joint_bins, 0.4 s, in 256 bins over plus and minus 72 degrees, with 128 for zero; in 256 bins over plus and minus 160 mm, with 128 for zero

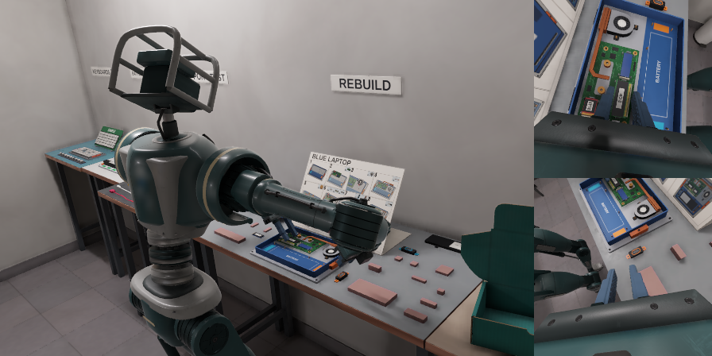R joints 39 88 -70 117 -64 41 -70, 346 -281 111, 17 62 -76, 97 -26 0, 23. L joints 39 32 -56 89 -102 65 -52, 453 54 43, -1 -61 -79, -100 0 1, 31. Torso joints 450. Base. Camera -559 -1038 811, 61 71 -34, 73 -68 -11

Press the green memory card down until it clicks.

128 128 128 128 128 128 128 54 125 131 126 135 124 126 132 72 128 128 128 128
